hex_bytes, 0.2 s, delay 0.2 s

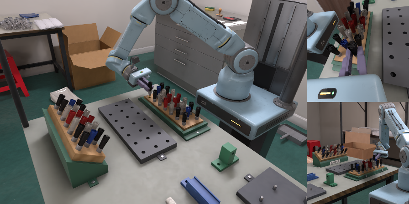R -9 433 794, 71 33 -62, -65 -2 -76, 13. Base. Camera 1307, 2 53 85, 100 -3 0

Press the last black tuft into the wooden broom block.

7BD7FE817800800800FFF800800800
